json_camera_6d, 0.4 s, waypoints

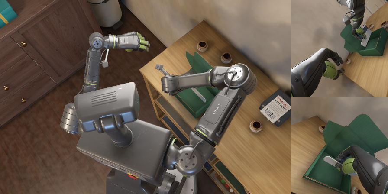R 206 -59 1449, 19 35 92, 79 -61 7, 0, tips 15 40 124, 24 52 125, 7 53 125, -10 43 56, -22 42 51. L -8 -222 1459, 62 10 78, -78 14 61, 16, tips 15 -31 124, 24 -62 125, 6 -62 125, -10 -40 66, -21 -39 60. Base. Camera 1450, -14 -37 -92
{"right": {"position": [0.206, -0.059, 1.449], "rotation": [-0.590, -0.708, 0.389, 0.785, -0.615, 0.073], "gripper": 0.000, "thumb": [0.015, 0.040, 0.124], "index": [0.024, 0.052, 0.125], "middle": [0.007, 0.053, 0.125], "ring": [-0.010, 0.043, 0.056], "little": [-0.022, 0.042, 0.051]}, "left": {"position": [-0.008, -0.222, 1.459], "rotation": [0.049, 0.985, -0.165, -0.782, 0.141, 0.607], "gripper": 0.016, "thumb": [0.015, -0.031, 0.124], "index": [0.024, -0.062, 0.125], "middle": [0.006, -0.062, 0.125], "ring": [-0.010, -0.040, 0.066], "little": [-0.021, -0.039, 0.060]}, "base": [0.000, 0.000, 0.000]}

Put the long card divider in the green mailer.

{"right": {"position": [0.210, -0.056, 1.468], "rotation": [-0.598, -0.708, 0.376, 0.778, -0.625, 0.061], "gripper": 0.000, "thumb": [0.017, 0.052, 0.120], "index": [0.022, 0.045, 0.122], "middle": [0.006, 0.047, 0.122], "ring": [-0.010, 0.043, 0.055], "little": [-0.021, 0.041, 0.051]}, "left": {"position": [-0.008, -0.222, 1.459], "rotation": [0.049, 0.985, -0.165, -0.783, 0.140, 0.606], "gripper": 0.016, "thumb": [0.015, -0.031, 0.124], "index": [0.024, -0.062, 0.126], "middle": [0.006, -0.063, 0.125], "ring": [-0.010, -0.040, 0.066], "little": [-0.021, -0.039, 0.060]}, "base": [0.000, 0.000, 0.000]}
